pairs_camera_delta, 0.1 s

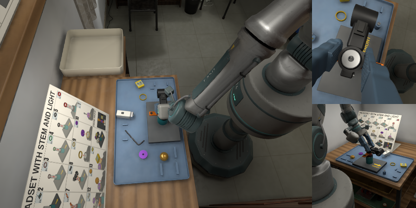R 52 13 759, -12 -8 99, 99 -7 12, 38. Camera 801, 3 -48 -88

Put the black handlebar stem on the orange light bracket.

position x=+1 y=+0 z=+1 rotation rx=-0.1 ry=+0.0 rz=+0.0 grip=-9
